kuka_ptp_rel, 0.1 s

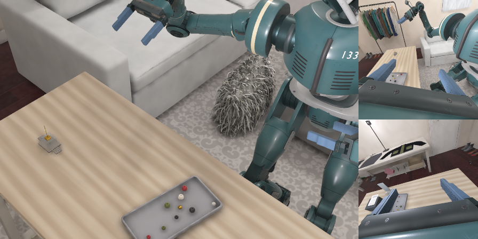R joints 3 70 52 126 -111 88 28, 397 -469 415, 90 -13 -41, -17 -98 -7, 110. L joints 43 34 -12 111 -59 87 -57, 377 102 335, -20 -95 -24, -90 28 -33, 110. Torso joints 284. Base. Camera 1204 228 1119, -59 -40 -70, -55 83 0

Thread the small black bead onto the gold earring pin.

R: PTP_REL {A1 0.00, A2 -0.08, A3 0.06, A4 -0.02, A5 0.01, A6 0.03, A7 -0.08}
L: PTP_REL {A1 0.03, A2 -0.01, A3 -0.03, A4 0.05, A5 -0.03, A6 -0.03, A7 0.06}
SET_base({forward -2.2, left -16.3, turn_left 1.52})
